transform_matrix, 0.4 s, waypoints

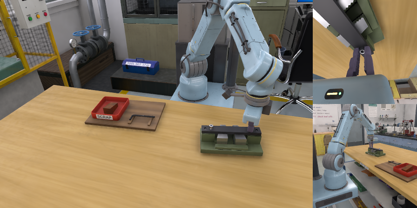R 506 282 78, 0 0 -100, -99 15 0, 12. Camera 1150 225 549, -78 -32 -53, -34 94 -7
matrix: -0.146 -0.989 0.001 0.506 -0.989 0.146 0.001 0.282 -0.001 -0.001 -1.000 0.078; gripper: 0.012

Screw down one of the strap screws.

matrix: -0.870 -0.492 0.002 0.511 -0.492 0.870 0.000 0.286 -0.001 -0.001 -1.000 0.078; gripper: 0.000
